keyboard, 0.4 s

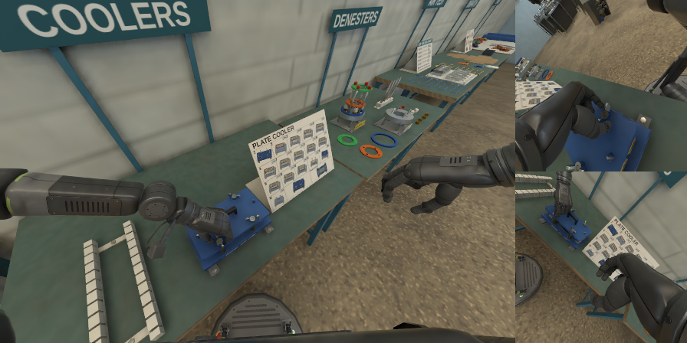R 315 315 210, 0 100 0, -75 0 66, 36, tips 15 21 124, 23 72 125, 6 72 125, -10 40 66, -21 39 60. L -116 516 210, 0 100 0, -100 0 -5, 18, tips 15 -24 124, 15 -70 126, 6 -44 74, -10 -40 66, -21 -39 60. Base. Head -3 46. Camera 627, 0 72 69, 100 0 0

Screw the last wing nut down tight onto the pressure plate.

L> e25 x6 thumb 0 -5 -1 index 0 6 -1
